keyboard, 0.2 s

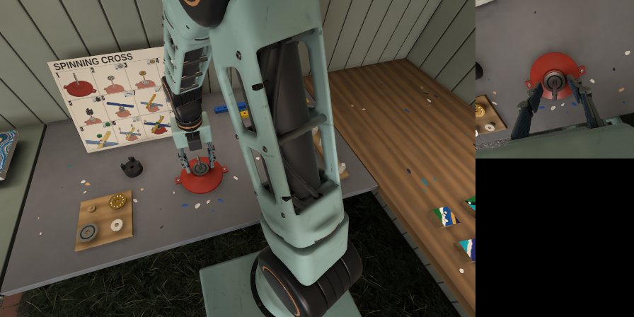R -119 581 406, 0 100 -1, 96 0 27, 62. Base. Camera 647, 0 81 59, 100 0 0

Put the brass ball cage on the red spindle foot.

> a3 r36 s1
